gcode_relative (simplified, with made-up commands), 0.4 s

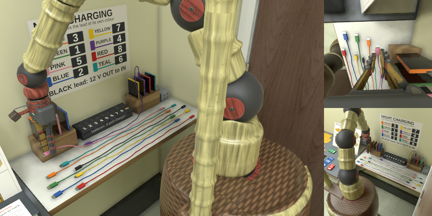R 566 256 85, 1 0 -100, 100 2 1, 15. Base. Camera -239 533 695, 60 -62 -51, -72 -70 0

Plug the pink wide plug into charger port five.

G91 G1 X2.5 Y-79.0 Z46.4 A-6.8 B-0.2 C-0.8 S13.3
